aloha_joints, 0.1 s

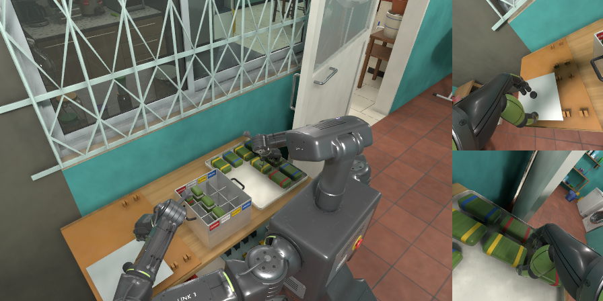R joints 79 52 -100 88 53 -95 141, 505 -414 65, 12 -3 -99, -11 -99 2, 38, tips 15 10 124, 15 83 125, 6 43 74, -10 40 66, -21 39 60. L joints 94 71 -91 132 56 -83 79, 432 282 218, 1 0 -100, -96 -28 -2, 50, tips 15 -14 124, 24 -79 125, 7 -79 125, -10 -40 66, -22 -39 60. Torso joints 338. Base. Camera -184 574 1089, 55 -56 -62, -72 -70 -1
[1.641, 1.235, -1.583, 2.296, 0.975, -1.453, 1.379, 0.52, 0.015, -0.014, 0.124, 0.024, -0.079, 0.125, 0.007, -0.079, 0.125, -0.010, -0.040, 0.066, -0.022, -0.039, 0.060, 1.374, 0.909, -1.737, 1.540, 0.917, -1.660, 2.452, 0.40, 0.015, 0.010, 0.124, 0.015, 0.083, 0.125, 0.006, 0.043, 0.074, -0.010, 0.040, 0.066, -0.021, 0.039, 0.060, 0.338, 0.000, 0.000, 0.000]

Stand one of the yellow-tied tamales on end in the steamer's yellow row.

[1.641, 1.235, -1.583, 2.296, 0.976, -1.453, 1.379, 0.52, 0.015, -0.014, 0.124, 0.024, -0.079, 0.125, 0.007, -0.079, 0.125, -0.010, -0.040, 0.066, -0.021, -0.039, 0.059, 1.364, 0.907, -1.737, 1.536, 0.914, -1.650, 2.452, 0.40, 0.015, 0.010, 0.124, 0.016, 0.083, 0.125, 0.006, 0.043, 0.073, -0.010, 0.040, 0.066, -0.021, 0.039, 0.059, 0.338, 0.000, 0.000, 0.000]
